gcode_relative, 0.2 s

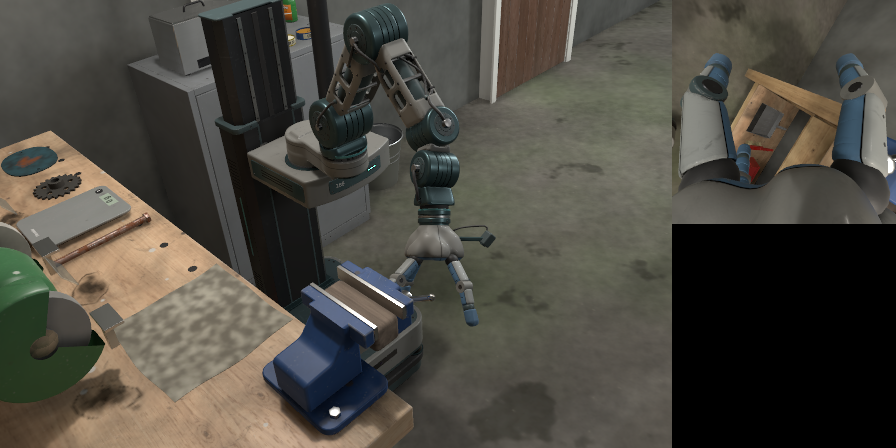R 654 -216 827, 38 -46 -80, -19 -89 42, 160, tips 0 -93 158, 93 0 158, 0 133 129, -93 0 158. Camera 1195 -831 1600, -65 50 -57, 66 74 -10

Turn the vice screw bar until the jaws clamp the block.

G91 G1 X7.1 Y0.5 Z-7.5
